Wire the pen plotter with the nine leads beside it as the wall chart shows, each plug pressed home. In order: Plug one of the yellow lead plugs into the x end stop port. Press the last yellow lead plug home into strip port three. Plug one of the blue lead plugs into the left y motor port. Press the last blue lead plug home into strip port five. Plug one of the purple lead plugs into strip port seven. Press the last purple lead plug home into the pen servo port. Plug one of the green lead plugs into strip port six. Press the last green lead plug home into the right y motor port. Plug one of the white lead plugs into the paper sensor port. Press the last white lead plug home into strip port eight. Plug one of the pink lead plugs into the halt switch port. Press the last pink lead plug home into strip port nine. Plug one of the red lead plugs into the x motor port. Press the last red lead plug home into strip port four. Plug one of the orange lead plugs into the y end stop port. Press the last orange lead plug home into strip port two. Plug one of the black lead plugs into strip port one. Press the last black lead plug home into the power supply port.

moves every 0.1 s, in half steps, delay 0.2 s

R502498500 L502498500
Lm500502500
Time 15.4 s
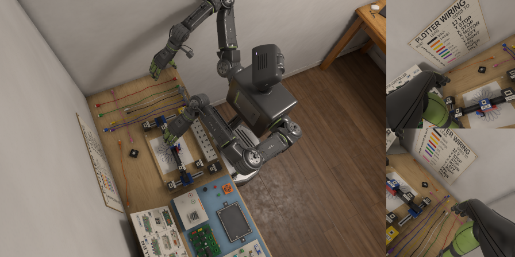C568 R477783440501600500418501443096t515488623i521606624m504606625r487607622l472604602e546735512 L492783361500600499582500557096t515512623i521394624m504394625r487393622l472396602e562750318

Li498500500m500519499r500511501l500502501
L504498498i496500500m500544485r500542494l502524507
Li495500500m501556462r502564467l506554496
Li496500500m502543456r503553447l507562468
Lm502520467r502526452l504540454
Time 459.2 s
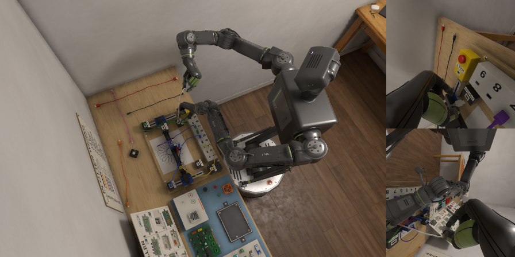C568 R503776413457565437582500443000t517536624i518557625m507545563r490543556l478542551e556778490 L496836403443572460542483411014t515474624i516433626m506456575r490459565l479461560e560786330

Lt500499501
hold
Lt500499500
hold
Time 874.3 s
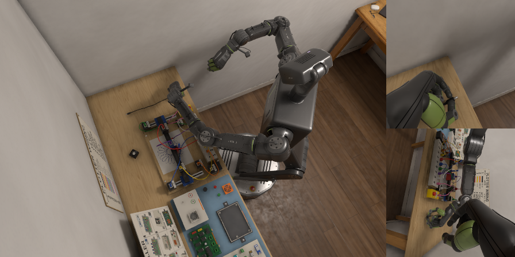C568 R535806466436574519471500404007t515531624i516562625m506544574r490540566l479539560e632786519 L496850454533593515543500409000t518465606i519445608m506457567r490458560l478460554e531800361

L479432488492500516500
L469430484490500522500
L464428481487500527500
L458424479486500532500e483438496
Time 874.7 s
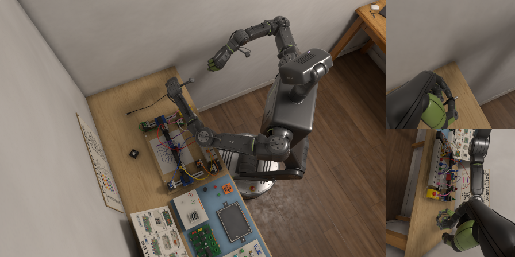C568 R535806466436574519471500404007t515531624i516562625m506544574r490540566l479539560e632786519 L492838451523597511543500410000t518465606i519445608m506457567r490458560l478460554e528794358

L453420476484500535500
L449414476483502537500
L449410476482502538500
L451402477483504539500
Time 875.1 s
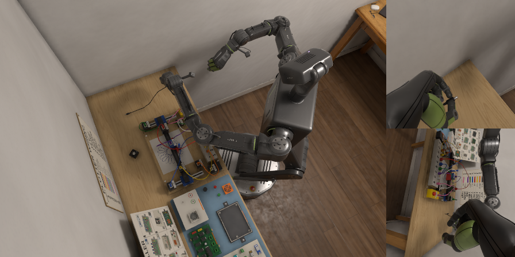C568 R535806466436574519471500404007t515531624i516562625m506544574r490540566l479539560e632786519 L481822447499600500543500410000t518465606i519445608m506457567r490458560l478460554e524781356

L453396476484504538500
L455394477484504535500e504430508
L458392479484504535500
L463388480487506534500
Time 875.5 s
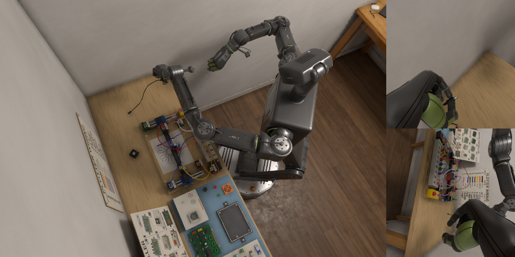C568 R535806466436574519471500404007t515531624i516562625m506544574r490540566l479539560e632786519 L469801442472595488541500409000t518465606i519445608m506457567r490458560l478460554e523768357

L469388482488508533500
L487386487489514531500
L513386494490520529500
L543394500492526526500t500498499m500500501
